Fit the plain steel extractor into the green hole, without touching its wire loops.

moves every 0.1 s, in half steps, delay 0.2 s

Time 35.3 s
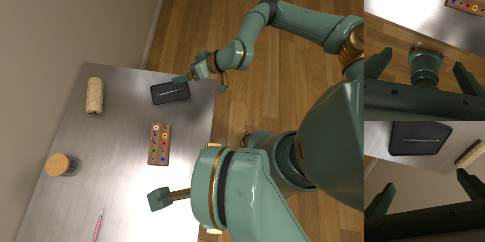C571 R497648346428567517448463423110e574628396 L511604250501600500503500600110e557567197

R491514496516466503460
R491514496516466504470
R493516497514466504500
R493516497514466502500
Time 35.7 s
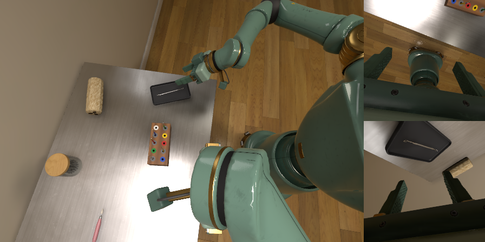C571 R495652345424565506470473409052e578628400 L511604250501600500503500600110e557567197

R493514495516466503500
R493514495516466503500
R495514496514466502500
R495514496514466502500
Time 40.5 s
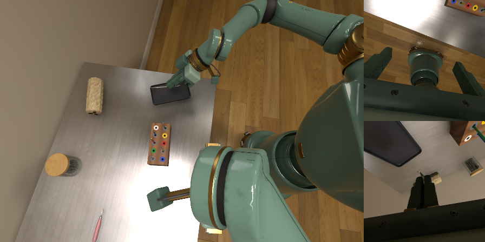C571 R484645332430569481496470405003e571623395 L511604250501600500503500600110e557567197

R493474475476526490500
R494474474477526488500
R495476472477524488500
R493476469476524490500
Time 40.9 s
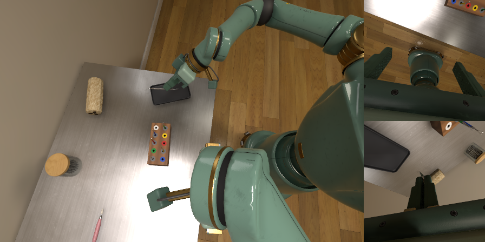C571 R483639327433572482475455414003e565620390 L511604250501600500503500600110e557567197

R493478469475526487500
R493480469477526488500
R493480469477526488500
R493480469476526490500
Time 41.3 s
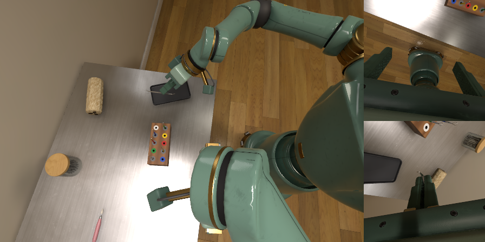C571 R481634321436574481456444430003e560617384 L511604250501600500503500600110e557567197

R493482469476526490500
R494484467477526488500
R494484467477526488500
R494484467477526488500
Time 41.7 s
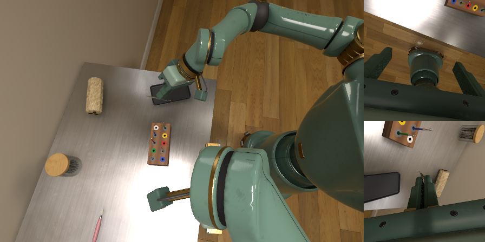C571 R480631314439576480439438451003e556615378 L511604250501600500503500600110e557567197

R494484467476524490500
R496486468474524489500
R496488468474526489500
R494488467477526488500
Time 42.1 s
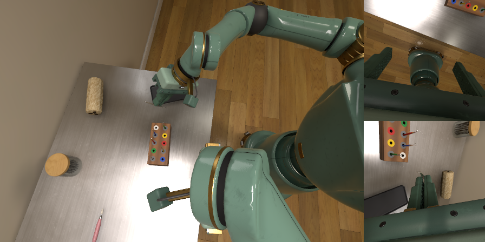C571 R478628307442578478426437476003e553612371 L511604250501600500503500600110e557567197

R494488467477526488500
R496490468477526488500
R495492470476526490500
R495490470476526490500
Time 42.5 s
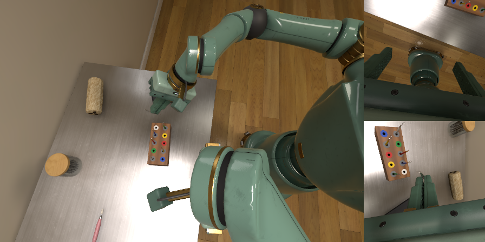C571 R476625299444579474418444506003e550610364 L511604250501600500503500600110e557567197

R495490470476526490500
R497492471477524488500
R497494471475524487500
R496494472474526489500
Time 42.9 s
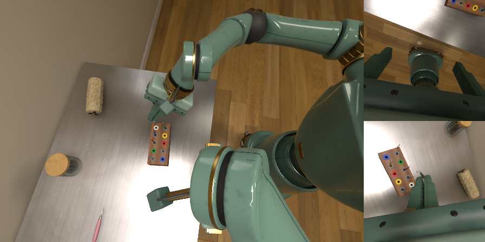C571 R475624293445579471417452528003e549609360 L511604250501600500503500600110e557567197

R496494474476526490500
R497494475477526488500
R499496478477526488500
R499496478476524490500
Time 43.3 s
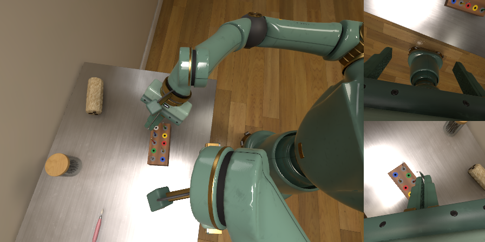C571 R474623287446578467421467551003e548609356 L511604250501600500503500600110e557567197

R499496478474524489500
R498496480477524488500
R498498480480522490500
R499498482483518493500
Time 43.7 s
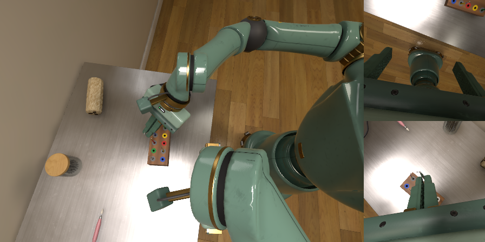C571 R474622282447576463430485570003e547609353 L511604250501600500503500600110e557567197

R499500487489512495500
R499500491494506498500
R500500494
hold
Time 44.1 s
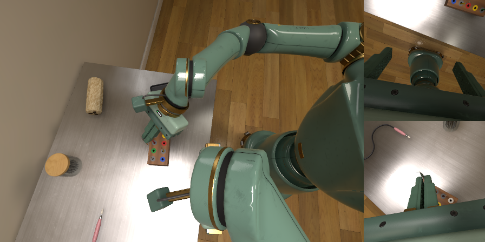C571 R473622278446575461439499580003e547609350 L511604250501600500503500600110e557567197

R502498501500500500500
R502498501
R502500501
R502504501
R502512501
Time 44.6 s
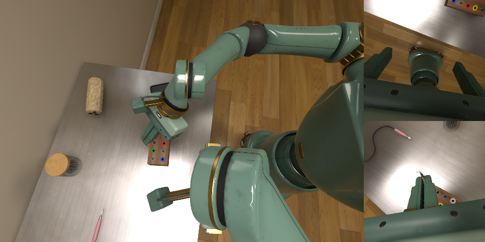C571 R473622278446575460440500580003e547609350 L511604250501600500503500600110e557567197

R501524503
R501536503
R501550503
R502556501
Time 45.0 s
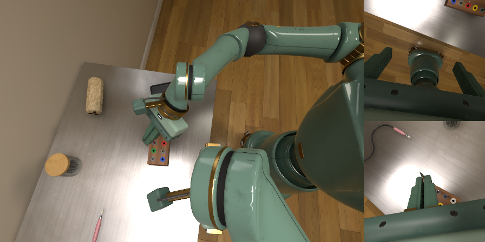C571 R473625278446575461440499580003e547611351 L511604250501600500503500600110e557567197

R504552502e506524511
R504544502
R502528501
R503518499
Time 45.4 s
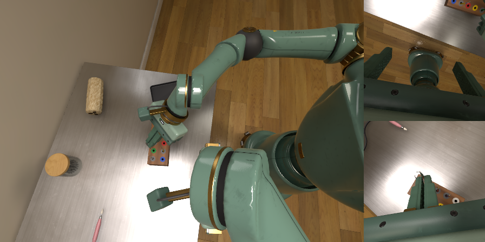C571 R473637278446575461440500580003e548617352 L511604250501600500503500600110e557567197

R500506500
hold
R502498501
hold
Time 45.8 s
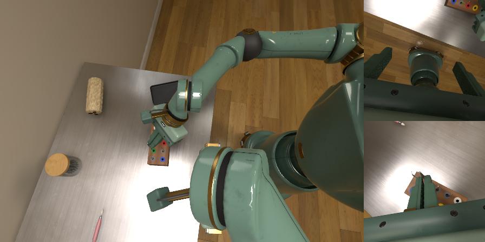C571 R473641278446575460440500580003e548620353 L511604250501600500503500600110e557567197

hold
R503500499
R503502499
R501504498
R501506498
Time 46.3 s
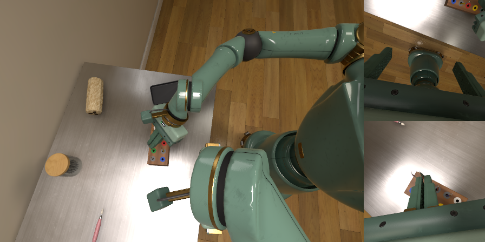C571 R473641278446575460440500580003e548620353 L511604250501600500503500600110e557567197

R501508498
R503508499
R503508499
R502506501
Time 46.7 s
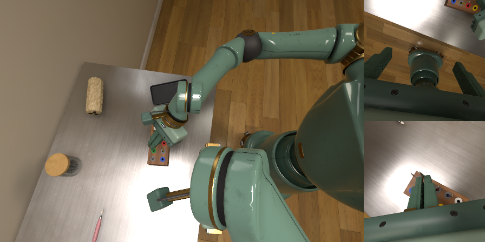C571 R473643278446575460440500580003e549621353 L511604250501600500503500600110e557567197

R500504500
R500502500
hold
hold
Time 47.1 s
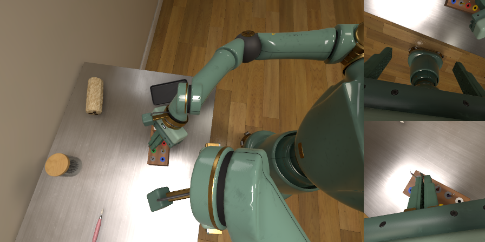C571 R473645278446575460440500580003e549622353 L511604250501600500503500600110e557567197

hold
R502502501
R502506501
R502512501
R503516499
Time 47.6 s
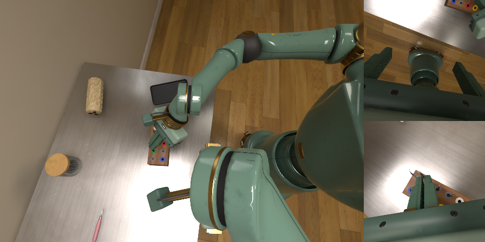C571 R473646278446575460440500580003e549622353 L511604250501600500503500600110e557567197

R503522499
R502526501
R502526501500502500500
R502522501
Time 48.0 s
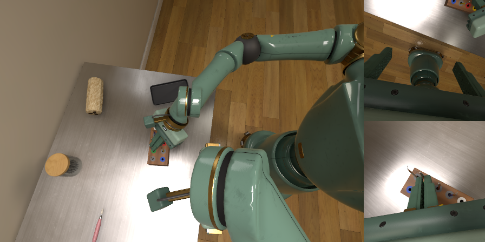C571 R473650278446575460440500580003e550625353 L511604250501600500503500600110e557567197

R501516498
R500510500
hold
R502502501
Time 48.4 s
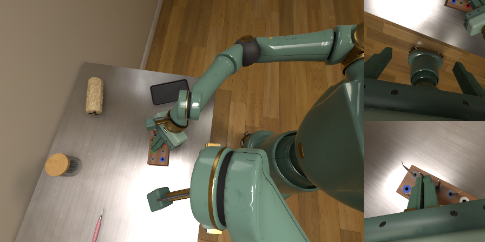C571 R473654278446575461441500581003e550627353 L511604250501600500503500600110e557567197

hold
hold
hold
R502498501500500500510
R502498501500500500505
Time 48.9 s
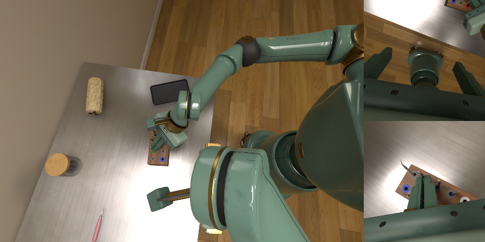C571 R473655278446575461441500581003e550627353 L511604250501600500503500600110e557567197

hold
R502496501
R506490502
R510486506
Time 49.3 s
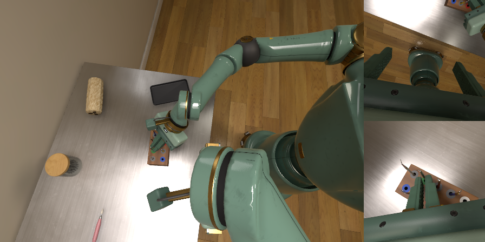C571 R473655278446575461441500581005e550627353 L511604250501600500503500600110e557567197

R517476511
R522462516
R526448520
R530434521
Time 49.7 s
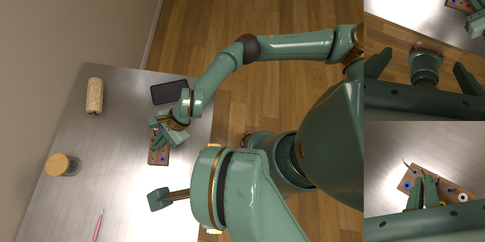C571 R475652279446575461441500581005e550626355 L511604250501600500503500600110e557567197

R529432519500500500534
R522438516
R515452511
R510468506
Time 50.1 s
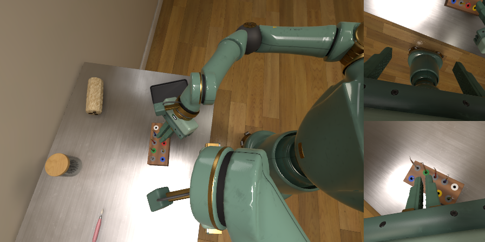C571 R481638284446574461441499581035e551619363 L511604250501600500503500600110e557567197

R506482502
R504494502
R502498501
hold
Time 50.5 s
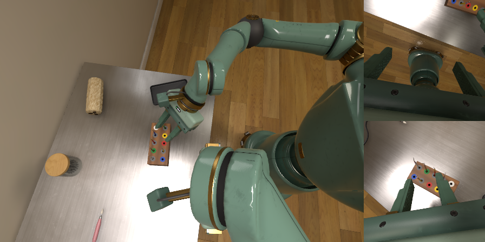C571 R483632285446574461441500581039e550617364 L511604250501600500503500600110e557567197

R500498500
hold
hold
hold
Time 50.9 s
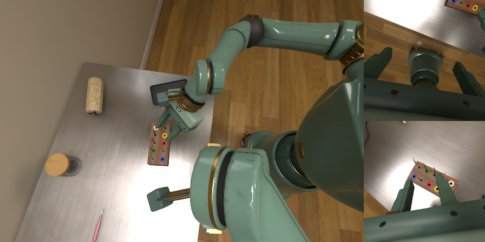C571 R483632285446575461441500581039e550617364 L511604250501600500503500600110e557567197

hold
hold
hold
